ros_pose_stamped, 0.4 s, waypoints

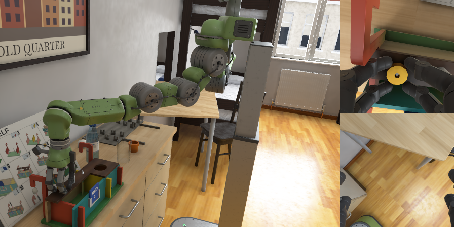R 160 -721 225, 34 -28 -90, -71 -71 -5, 126, tips 18 -74 147, 18 74 147, -18 74 147, -18 -74 147. L 444 667 115, 0 -1 -100, 15 -99 1, 14, tips 18 16 147, 18 -14 147, -18 -14 146, -18 15 147. Base. Camera -92 1393 686, 24 -92 -32, -96 -28 9
right_pose: {position: {x: 0.1604, y: -0.7212, z: 0.2253}, orientation: {x: 0.898, y: -0.378, z: 0.218, w: 0.064}}
right_gripper: {position: 0.1261}
right_thumb: {thumb_x: 0.0184, thumb_y: -0.0739, thumb_z: 0.1467}
right_index: {index_x: 0.0184, index_y: 0.0737, index_z: 0.1467}
right_middle: {middle_x: -0.0184, middle_y: 0.0737, middle_z: 0.1467}
right_ring: {ring_x: -0.0184, ring_y: -0.0737, ring_z: 0.1467}
left_pose: {position: {x: 0.4438, y: 0.6668, z: 0.1153}, orientation: {x: 0.997, y: 0.074, z: 0.001, w: 0.005}}
left_gripper: {position: 0.0144}
left_thumb: {thumb_x: 0.0181, thumb_y: 0.0160, thumb_z: 0.1467}
left_index: {index_x: 0.0184, index_y: -0.0144, index_z: 0.1467}
left_middle: {middle_x: -0.0184, middle_y: -0.0139, middle_z: 0.1465}
left_ring: {ring_x: -0.0184, ring_y: 0.0152, ring_z: 0.1467}
base: {forward: 0.0000, left: 0.0000, turn_left: 0.000}

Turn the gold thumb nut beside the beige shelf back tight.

right_pose: {position: {x: 0.1605, y: -0.7207, z: 0.2257}, orientation: {x: 0.898, y: -0.378, z: 0.218, w: 0.064}}
right_thumb: {thumb_x: 0.0184, thumb_y: -0.0738, thumb_z: 0.1467}
right_index: {index_x: 0.0184, index_y: 0.0736, index_z: 0.1467}
right_middle: {middle_x: -0.0184, middle_y: 0.0736, middle_z: 0.1467}
right_ring: {ring_x: -0.0184, ring_y: -0.0736, ring_z: 0.1467}
left_pose: {position: {x: 0.4441, y: 0.6670, z: 0.1146}, orientation: {x: 0.951, y: 0.309, z: 0.002, w: 0.004}}
left_gripper: {position: 0.0137}
left_thumb: {thumb_x: 0.0183, thumb_y: 0.0155, thumb_z: 0.1463}
left_index: {index_x: 0.0184, index_y: -0.0148, index_z: 0.1469}
left_middle: {middle_x: -0.0184, middle_y: -0.0142, middle_z: 0.1464}
left_ring: {ring_x: -0.0184, ring_y: 0.0142, ring_z: 0.1467}
base: {forward: 0.0000, left: -0.0001, turn_left: 0.000}
